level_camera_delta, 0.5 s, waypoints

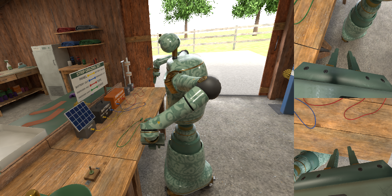R 35 501 1580, -22 97 -2, -12 0 99, 28. L -5 552 631, 9 86 50, 98 0 -18, 28. Base. Camera 669, -4 40 92, 100 9 0

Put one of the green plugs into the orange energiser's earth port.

R501502504499500500500 L501498504499500500500 B496406453
